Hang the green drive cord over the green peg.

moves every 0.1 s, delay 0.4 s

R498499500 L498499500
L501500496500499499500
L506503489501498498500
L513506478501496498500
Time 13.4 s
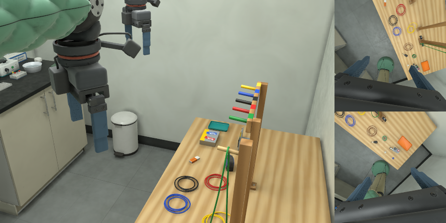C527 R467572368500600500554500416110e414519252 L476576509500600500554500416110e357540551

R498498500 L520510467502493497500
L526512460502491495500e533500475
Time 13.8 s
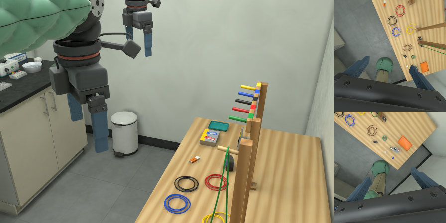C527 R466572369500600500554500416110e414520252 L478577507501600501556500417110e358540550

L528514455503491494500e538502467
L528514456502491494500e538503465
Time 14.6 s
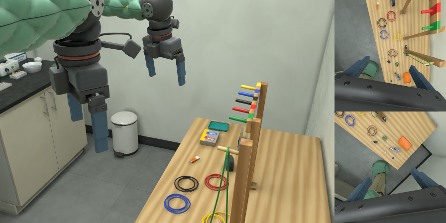C527 R467572368500600500554500416110e414519253 L502589471514599510575496434110e380538529

L528512456503491494460
L528513455503491494460
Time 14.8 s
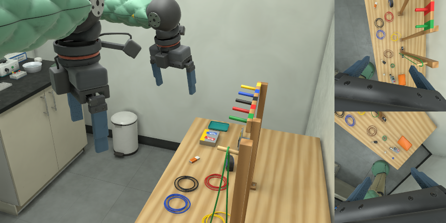C527 R467572368500600500554500416110e414519253 L508592461516598513579495439110e387538521

L527512456503491494477
L525512459502492495500
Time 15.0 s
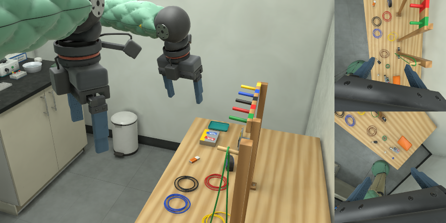C527 R467572368500600500554500416110e414519253 L515595452519597516583493444072e394539512

L522510465502492495500
L516507475502494496500
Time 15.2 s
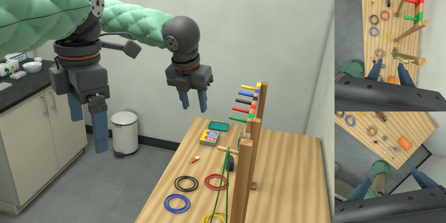C527 R467572368500600500554500416110e414519253 L521598442521596519586491450032e399539502

R497498502 L510504483501497497500
L504501492501498498500
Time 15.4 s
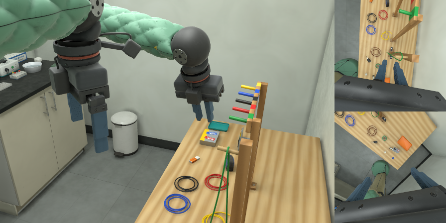C527 R467572368500600500554500416110e414519253 L527601433523595523589489455020e405541491

hold
L498497500500500499500
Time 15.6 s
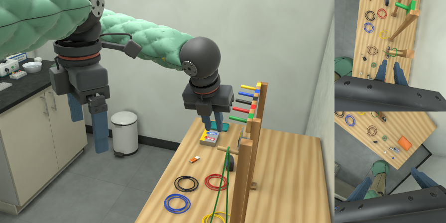C527 R467572368500600500554500416110e414519253 L532604426525594525591487460020e409544482

hold
L498498500
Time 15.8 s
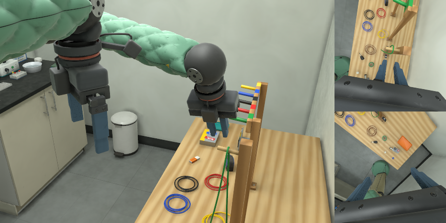C527 R467572368500600500554500416110e414518253 L534605423525593526591486462020e411545477

L498499500
L499501501
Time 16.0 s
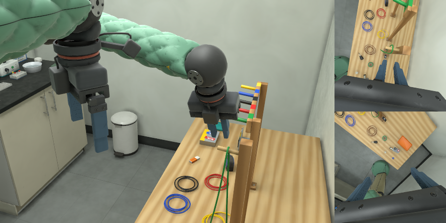C527 R466572369500600500554500416110e414518254 L535605423526593527592486462020e411545475

L500507503
L503515506
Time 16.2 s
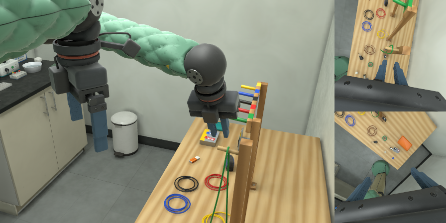C527 R466572369500600500554500416110e414518253 L535605423526593527591485462020e411545476

L506524509
L508531511
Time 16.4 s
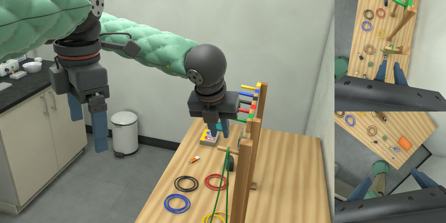C527 R467572368500600500554500416110e414518253 L535605422526593527591485462020e411545476

L508534511
L507529509
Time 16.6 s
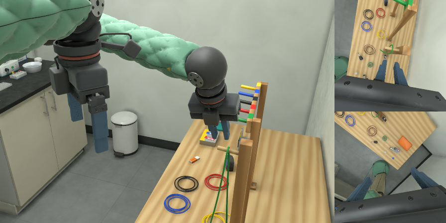C527 R467572368500600500554500416110e414518253 L535607423526593527591485462020e412546476

L505523507
L503518506
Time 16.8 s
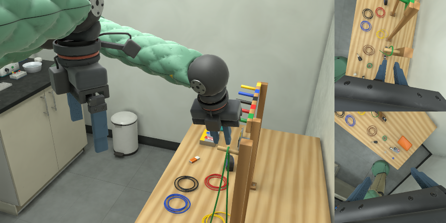C527 R466572369500600500554500416110e414518254 L537613425526593527591485462020e413549476

L501510504
L499504503
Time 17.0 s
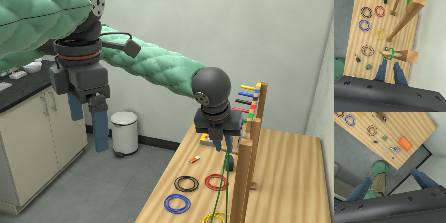C527 R467572369500600500554500416110e414518254 L539620427526593527591485462020e414554477

hold
L498500501
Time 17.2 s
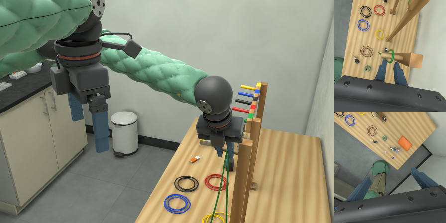C527 R467572369500600500554500416110e414518253 L541625428526593527591486462020e415557477

L498499501500500500480
hold
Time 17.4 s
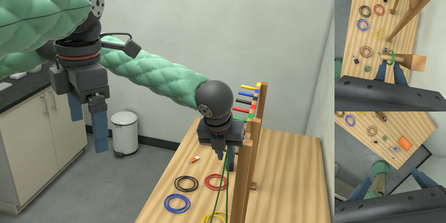C527 R467572368500600500554500416110e414519253 L542627429526593527591485462020e416559477

L498498500
hold
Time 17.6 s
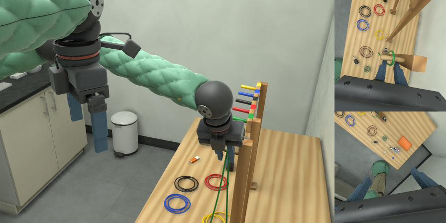C527 R466572369500600500554500416110e414518253 L541628429526593527591485462020e416559477

hold
hold
